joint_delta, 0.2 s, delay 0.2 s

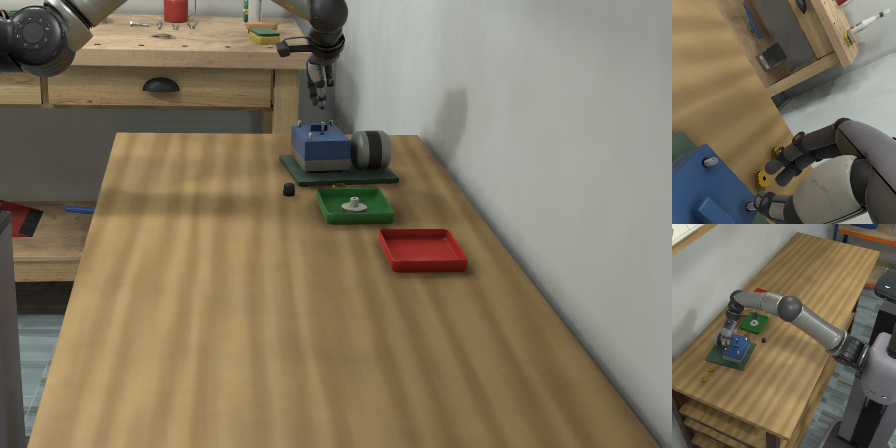R joints 154 42 -90 77 67 -77 -129, 197 -634 123, 2 -13 -99, 99 17 -1, 14, tips 13 27 104, 20 53 105, 5 53 105, -8 34 55. Torso joints 714. Base. Camera -1640 -605 549, 94 -4 -34, -2 -100 4

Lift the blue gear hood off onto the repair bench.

R506508456523507466422502t500498500i500501500m500500500r500500501 T499 B500500500
